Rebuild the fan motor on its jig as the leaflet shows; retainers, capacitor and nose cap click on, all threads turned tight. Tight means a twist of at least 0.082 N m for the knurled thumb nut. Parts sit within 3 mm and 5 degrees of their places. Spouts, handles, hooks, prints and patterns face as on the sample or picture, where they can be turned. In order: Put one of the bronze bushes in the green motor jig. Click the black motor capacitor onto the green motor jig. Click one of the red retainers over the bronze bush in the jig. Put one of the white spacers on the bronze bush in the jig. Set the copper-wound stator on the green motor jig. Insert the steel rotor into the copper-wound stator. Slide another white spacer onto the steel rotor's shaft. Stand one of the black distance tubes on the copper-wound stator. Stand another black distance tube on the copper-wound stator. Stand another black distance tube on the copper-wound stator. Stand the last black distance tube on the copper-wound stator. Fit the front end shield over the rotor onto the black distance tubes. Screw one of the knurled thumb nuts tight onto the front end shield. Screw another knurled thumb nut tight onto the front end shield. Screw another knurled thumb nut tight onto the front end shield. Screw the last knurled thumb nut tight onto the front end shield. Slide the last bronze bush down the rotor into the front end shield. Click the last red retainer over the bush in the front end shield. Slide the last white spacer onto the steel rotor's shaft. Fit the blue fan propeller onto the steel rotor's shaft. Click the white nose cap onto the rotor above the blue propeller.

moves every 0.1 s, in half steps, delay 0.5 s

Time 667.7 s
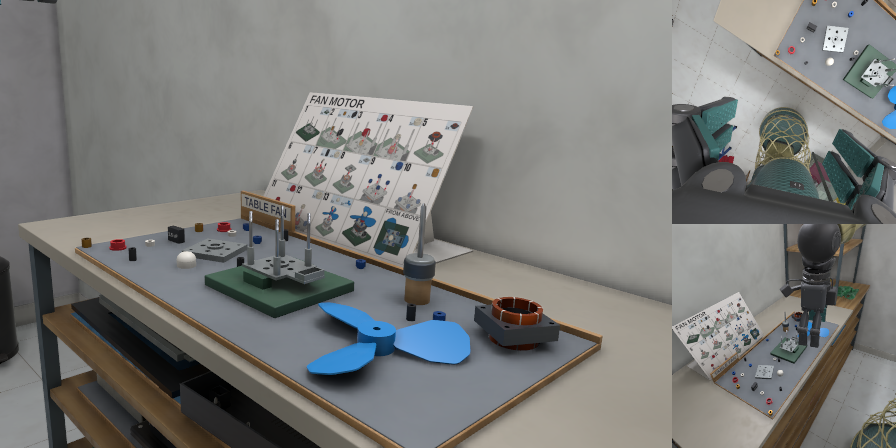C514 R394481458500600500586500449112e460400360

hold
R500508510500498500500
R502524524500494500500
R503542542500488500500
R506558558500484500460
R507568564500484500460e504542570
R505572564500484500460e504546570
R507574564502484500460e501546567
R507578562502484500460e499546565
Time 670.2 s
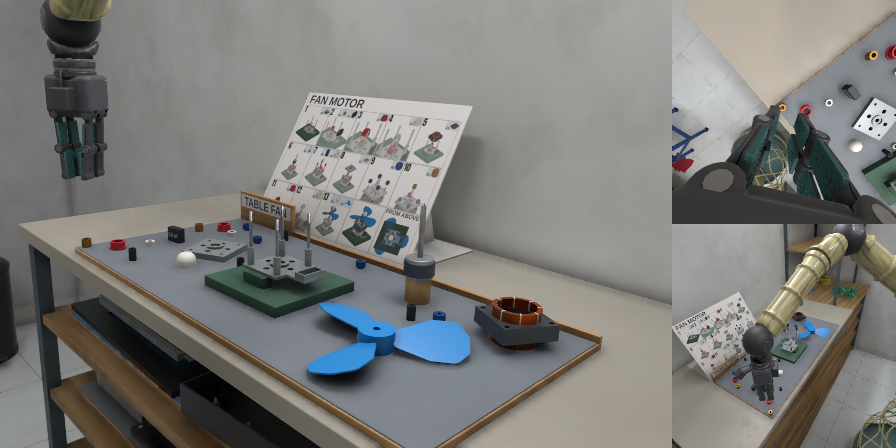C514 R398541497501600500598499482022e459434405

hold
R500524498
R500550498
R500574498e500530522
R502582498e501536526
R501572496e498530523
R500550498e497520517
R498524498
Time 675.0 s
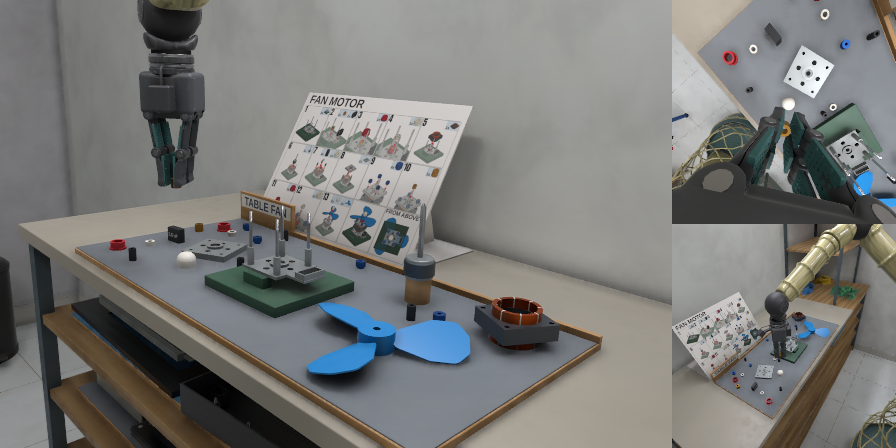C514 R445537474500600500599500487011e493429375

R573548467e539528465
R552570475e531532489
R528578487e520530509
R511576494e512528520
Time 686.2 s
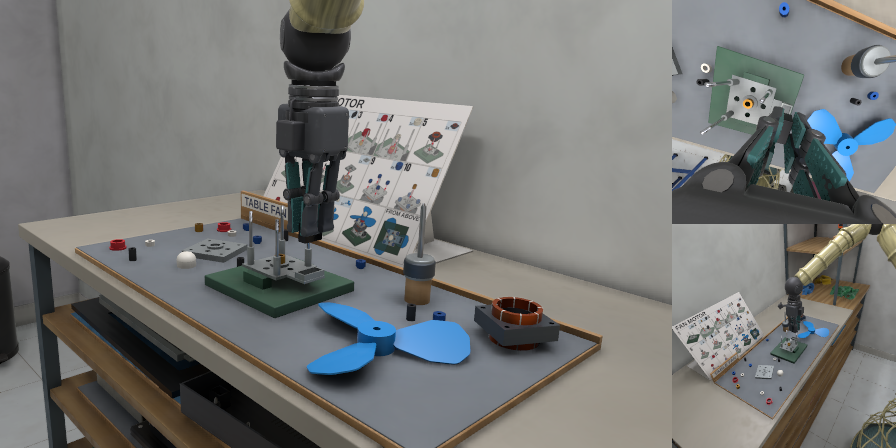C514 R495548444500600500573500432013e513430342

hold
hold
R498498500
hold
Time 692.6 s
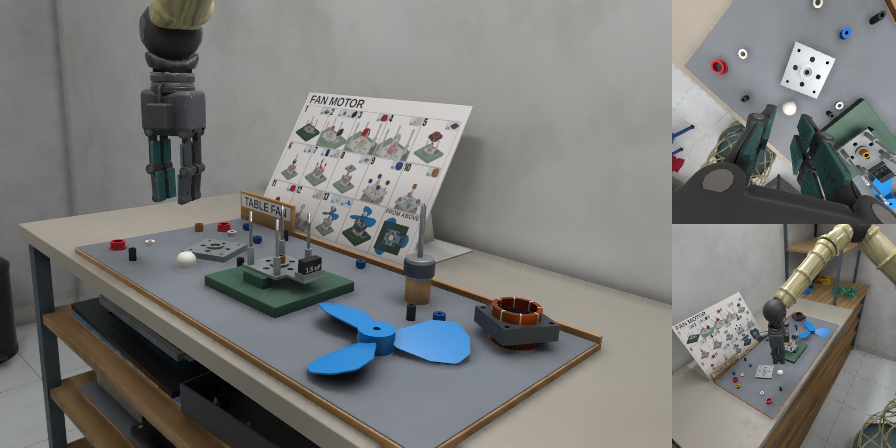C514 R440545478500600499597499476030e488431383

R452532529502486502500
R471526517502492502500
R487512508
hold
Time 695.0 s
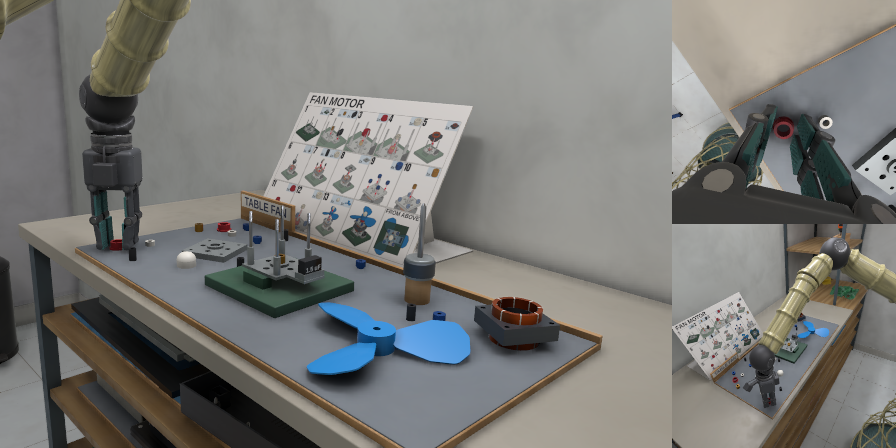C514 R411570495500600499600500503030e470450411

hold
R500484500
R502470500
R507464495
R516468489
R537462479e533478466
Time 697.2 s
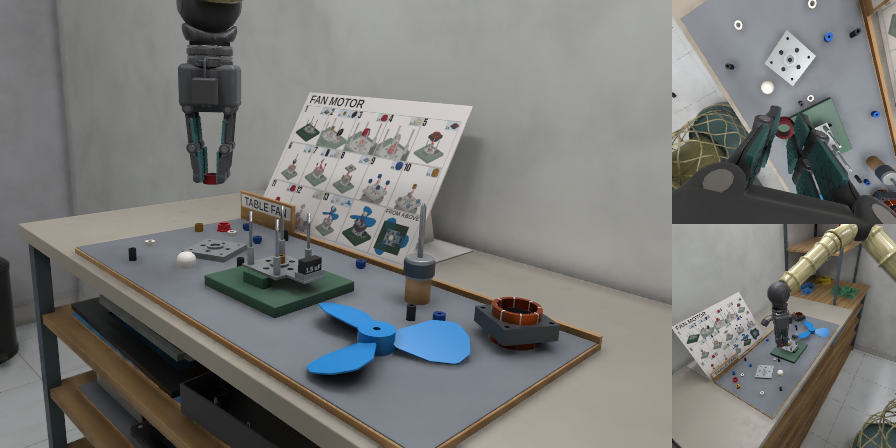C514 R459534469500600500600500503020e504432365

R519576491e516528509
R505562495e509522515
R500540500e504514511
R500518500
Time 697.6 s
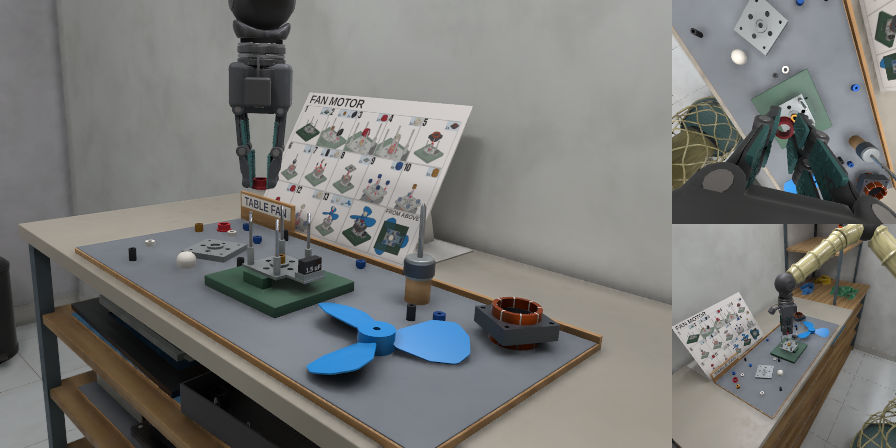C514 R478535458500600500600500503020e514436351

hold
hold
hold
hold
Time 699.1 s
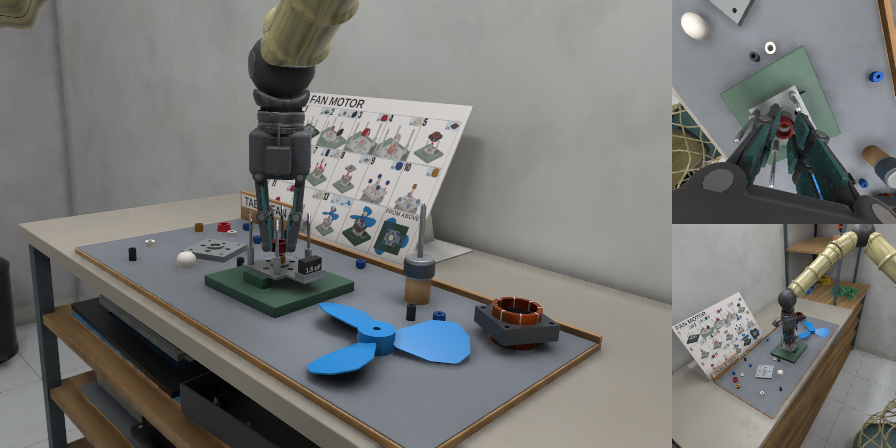C514 R484556455500600499600500503020e518443354

hold
R500508500
R500516500
R500520500e505512507
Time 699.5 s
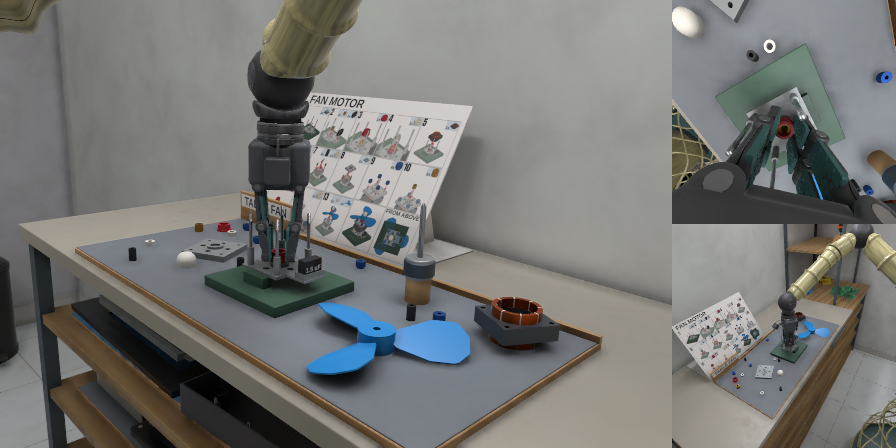C514 R483559456500600499600500503020e518444355

R500526502e506514509
R500536502e504516511
R500542502e504516511
R500544500
hold
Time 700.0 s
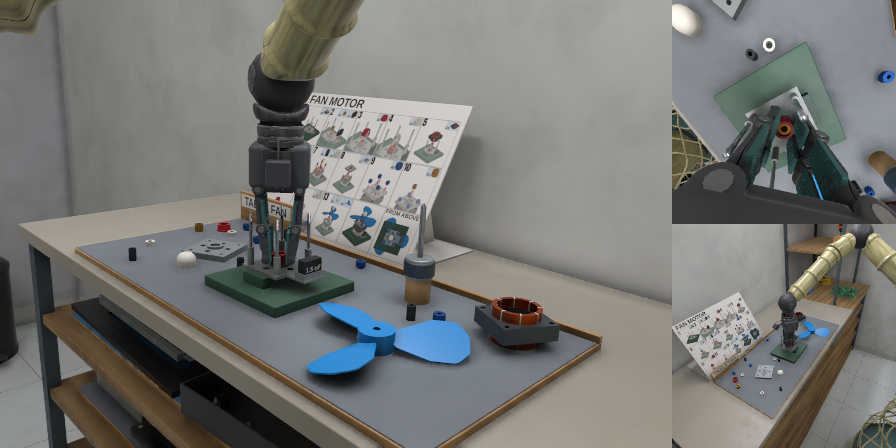C514 R484560455500600499600500503020e518444355

hold
R500532500
R500520502
R500512502
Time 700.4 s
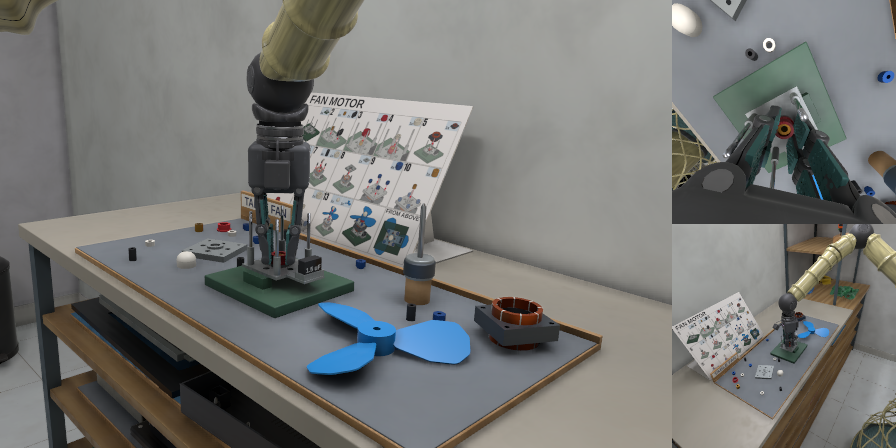C514 R483560455500600500600500503020e518445356

R500504502
R500500502
R500496502
hold
hold
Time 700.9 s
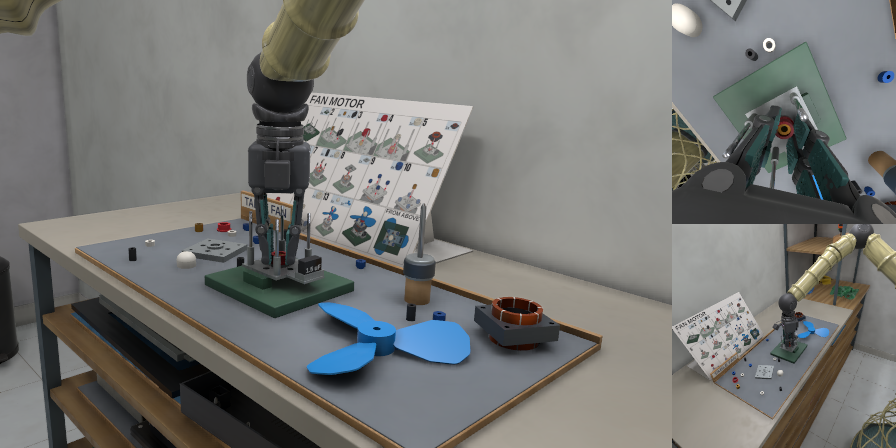C514 R483560455500600500600500503020e518445355

R498496502500500500510
R498496502500500500508
hold
R500500500
hold
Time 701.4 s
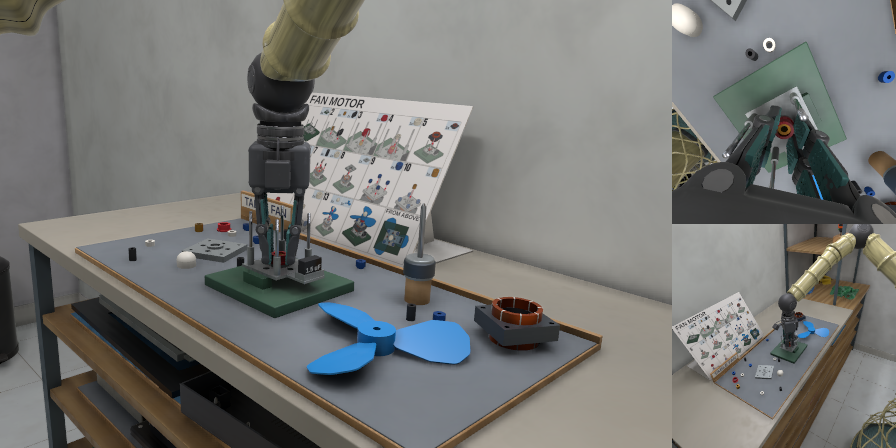C514 R484560455500600499600500503020e518444355

hold
hold
R500486500e503500493
R498468500e502492486
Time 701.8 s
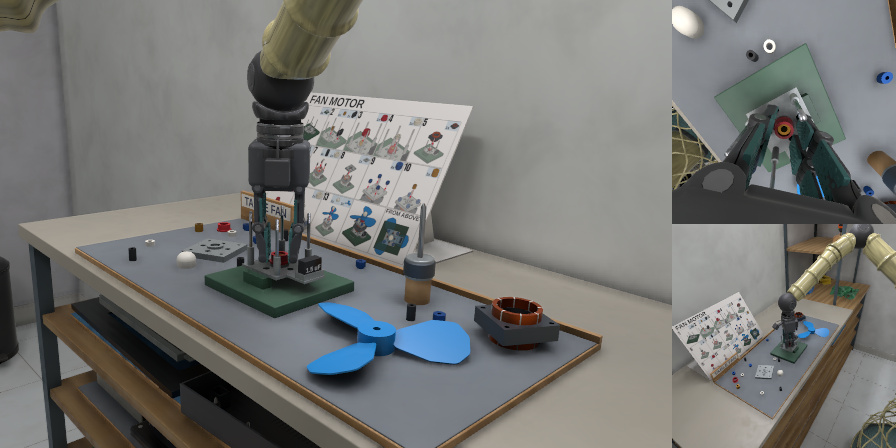C514 R483559456500600500600500503028e518444355

R498442500e496480478
R494420503e490470475
R484410511e483466485
R471414519e476466500
R453432535e468470524
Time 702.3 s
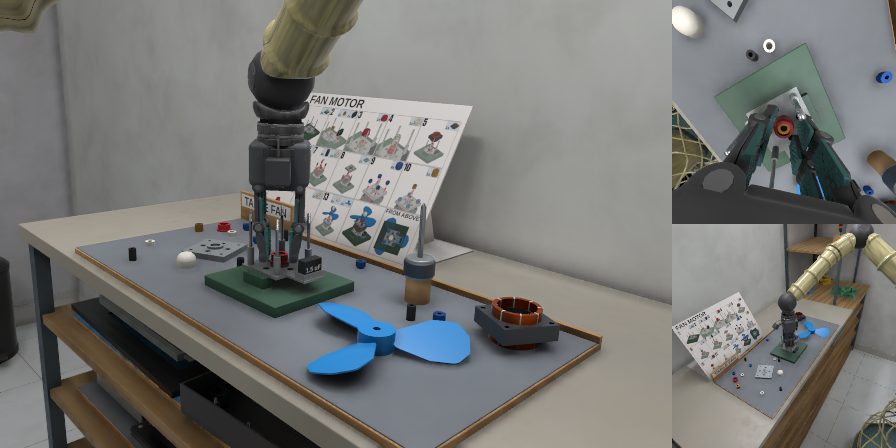C514 R484558456500600499600500503028e518444355

R437456547500500500494e462478547
R427484557e456488564
R422504562e454496575
R420520563e453504581
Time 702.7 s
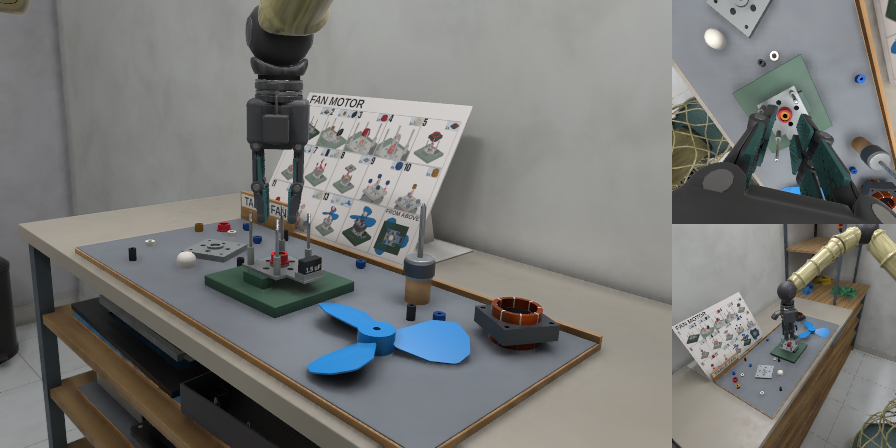C514 R482543456500600500600500503028e516438351

R421532560e453510581
R423540558e453516579
R425544558e453522579
R427548557e453526577
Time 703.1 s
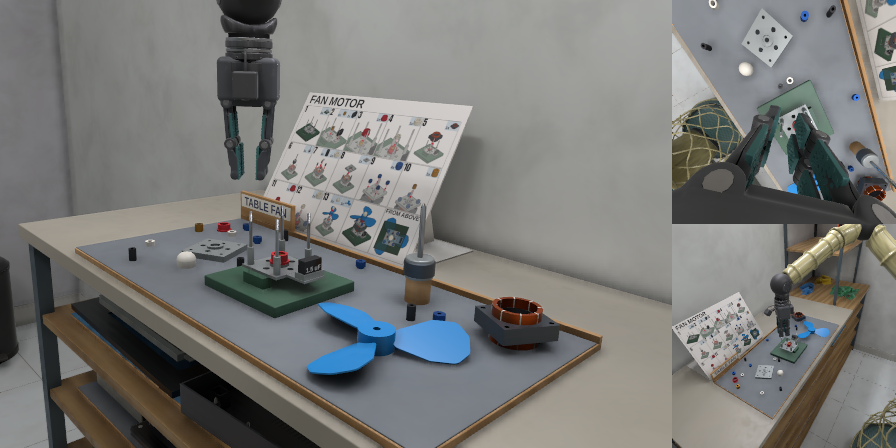C514 R470532466500600500600500503022e508433359

R426552555e450528576
R428556555e450534574
R432558552e451536569
R437558547e454538565
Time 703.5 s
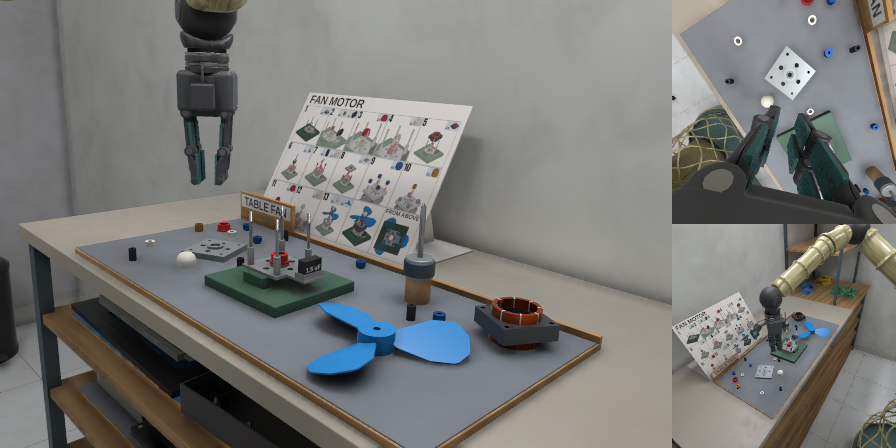C514 R452538479500600499600500503022e497435377

R444554542e457536556
R461544531e468530540
R479530518
R491514508
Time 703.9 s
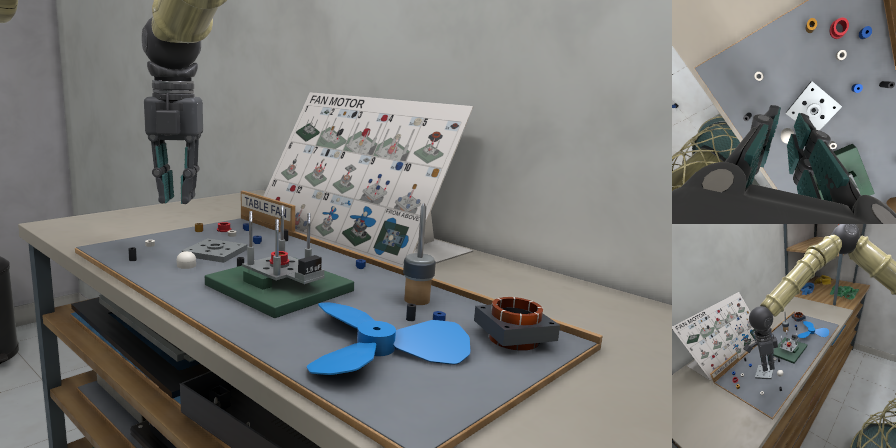C514 R436549491500600499600500503022e486441394

hold
hold
hold
hold
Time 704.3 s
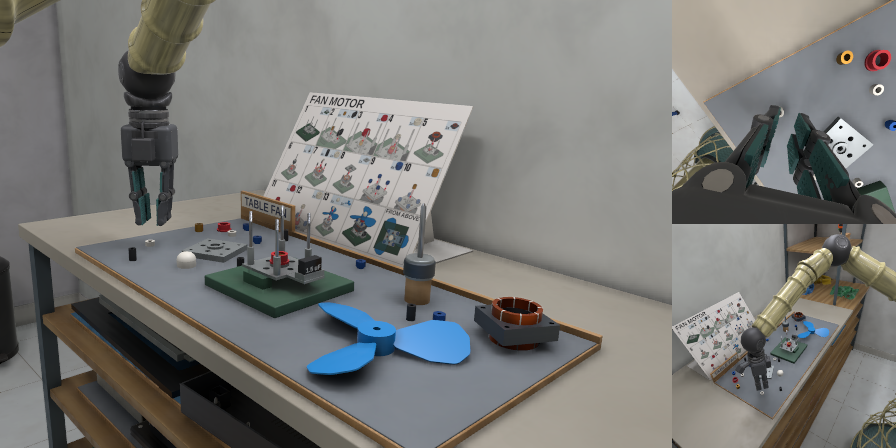C514 R424561500500600499600500503022e477449406

hold
R502502500
hold
hold
hold
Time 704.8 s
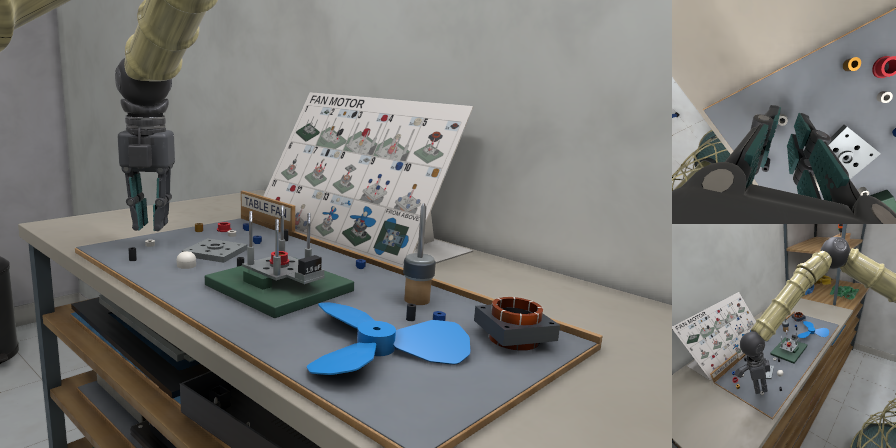C514 R423563501500600500600500503022e475450408

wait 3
R496512499
R491524497
R494532499
R498528500
R500518500
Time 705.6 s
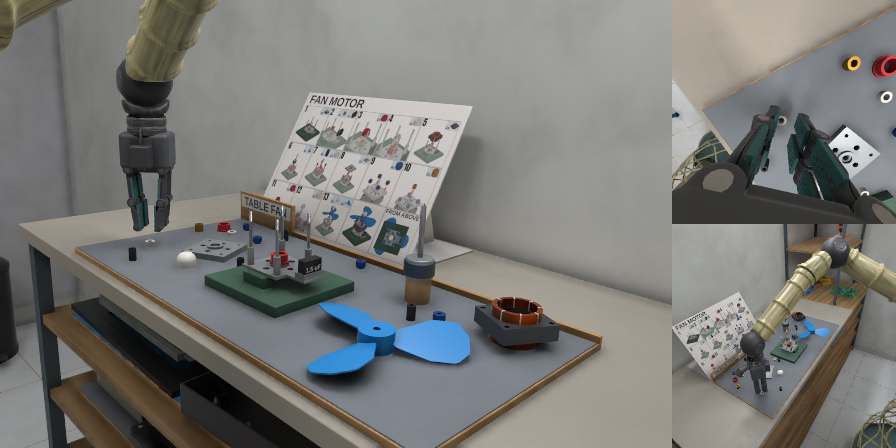C514 R423563501500600500600500503022e476450408

R500510500
hold
hold
R500500498500500500486
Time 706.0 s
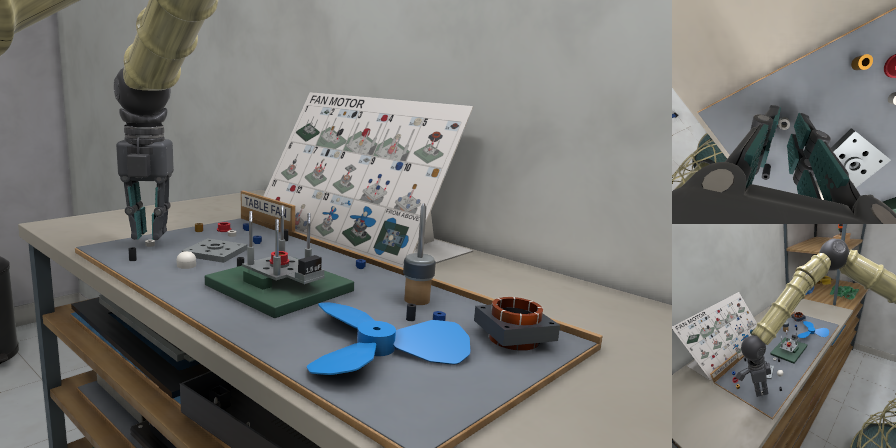C514 R422568501500600500600500503022e475452409

hold
R500500500
hold
hold
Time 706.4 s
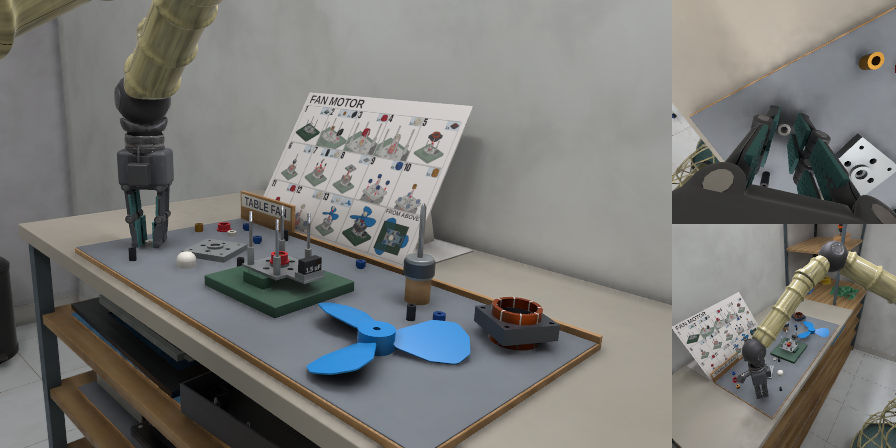C514 R422570501500600500600500503022e474453410

hold
R500484500e506498497
R500470500e507490491
R505466495e508484486
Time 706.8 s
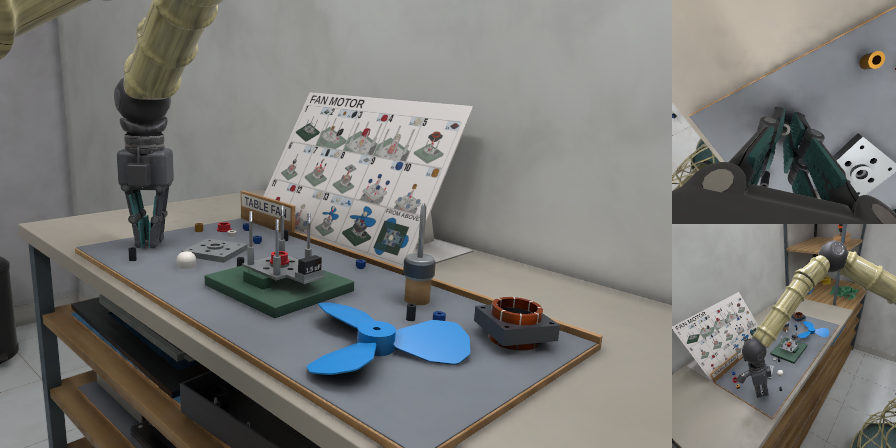C514 R422570501500600500600500503011e474453410

R512468488
R528460477
R547452465
R559444455e549466441
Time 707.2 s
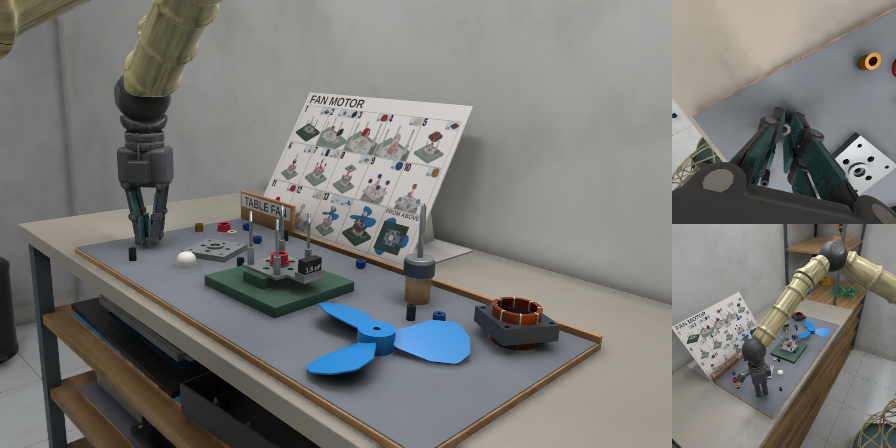C514 R422568501500600500600500503011e475453410

R564442450e553468434
R568442448e553466430
R568444448e549468429
R570446447e548472427
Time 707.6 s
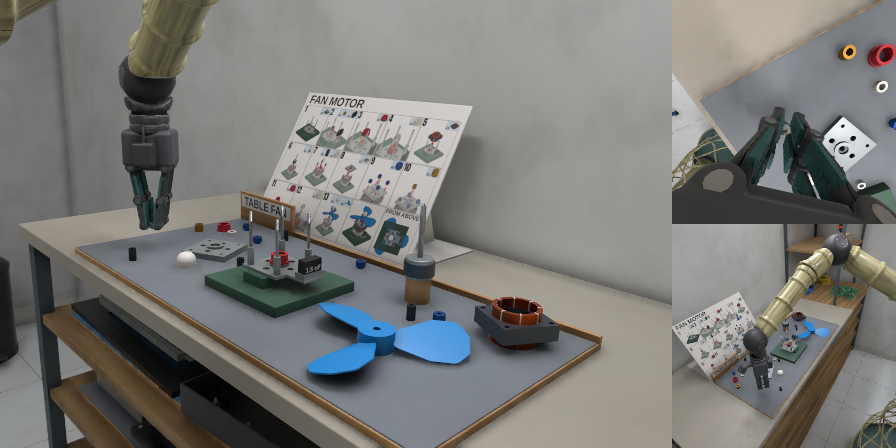C514 R427560498500600500600500503011e478448405

R574450445e548478425
R576452444e546480423
R573458443e544484423
R577464442e546490423
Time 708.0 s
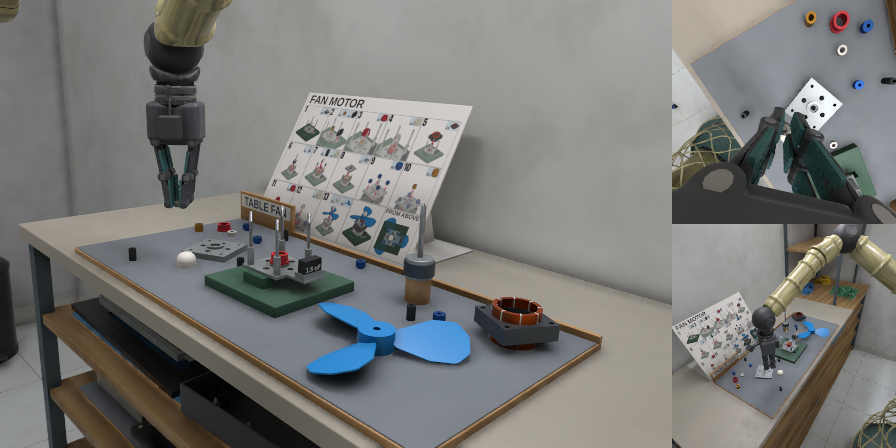C514 R441548487500600500600500503011e489440391

R577474442e544496423
R577490442e542504428
R573510443e542512436
R561534455e535518455
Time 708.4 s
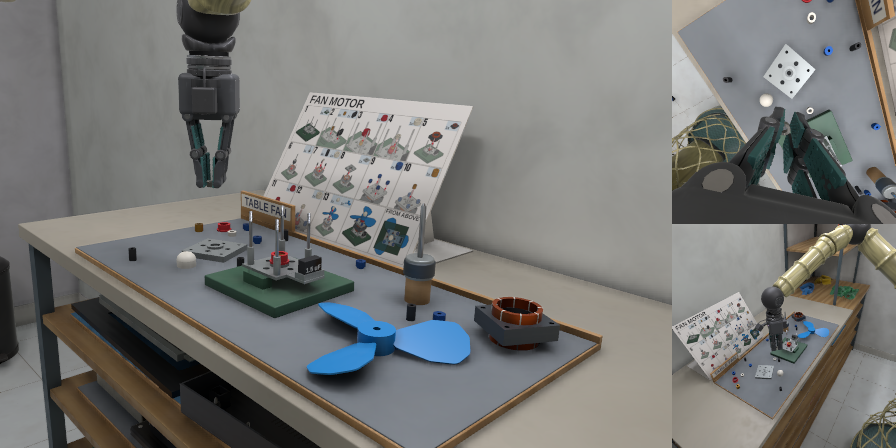C514 R457537475500600500600500503011e500435374

R547556465e528524477
R527572481e522528498
R514576489e515526514
R506558497e507520515
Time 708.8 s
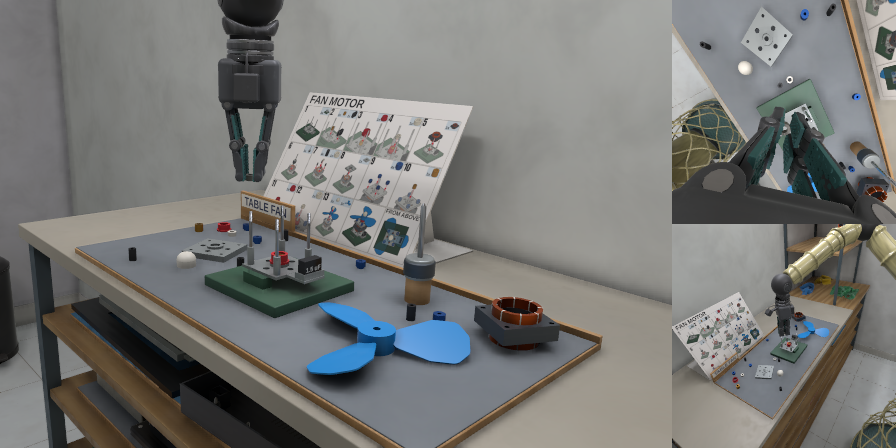C514 R474533462500600500600500503011e510434356

R500534500e502512512
R498516498
hold
R500500500
